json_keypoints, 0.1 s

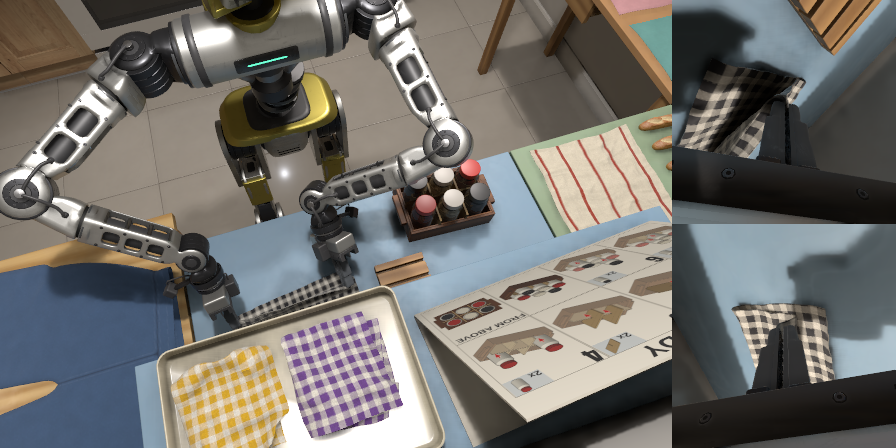R 464 -226 875, 53 7 -85, -84 -11 -53, 2. L 450 41 882, 74 9 -67, 58 42 70, 2. Base. Camera 713 -22 1849, -38 7 -92, 28 96 -4
{"right": {"points": [401.0, -234.9, 976.4, 473.6, -224.9, 880.8, 455.2, -227.3, 869.1]}, "left": {"points": [361.6, 30.9, 961.7, 456.8, 46.1, 889.4, 444.2, 36.9, 874.1]}, "base": [0.0, 0.0, 0.000]}

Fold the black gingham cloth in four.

{"right": {"points": [394.9, -236.6, 964.1, 465.8, -227.4, 867.3, 448.9, -229.7, 856.7]}, "left": {"points": [353.1, 30.7, 948.9, 449.6, 46.5, 878.5, 437.0, 37.2, 862.7]}}
